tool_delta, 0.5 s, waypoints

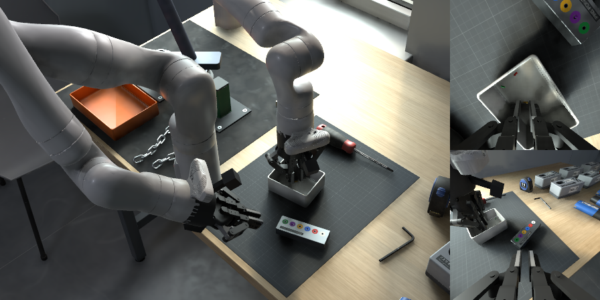R -24 893 703, 76 62 19, 22 3 -98, 11. L 79 952 870, 1 100 1, -95 1 -30, 14. Camera 981, -6 71 71, 100 8 0

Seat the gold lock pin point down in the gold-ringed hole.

R500500500 L497500509500499500501
